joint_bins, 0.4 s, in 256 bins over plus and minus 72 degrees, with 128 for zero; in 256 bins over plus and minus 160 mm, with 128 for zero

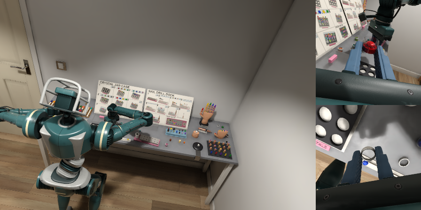R joints 92 49 -103 120 -95 78 -152, 381 -176 66, 0 2 -100, 68 -73 -1, 24. L joints 50 68 -77 127 6 19 58, 375 66 188, 25 -97 0, -97 -25 1, 23. Torso joints 334. Base. Camera -845 -467 1369, 78 -3 -63, 9 -98 16

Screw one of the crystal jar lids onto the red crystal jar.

138 108 140 124 144 136 133 1 128 128 128 128 128 128 128 0 127 128 128 128
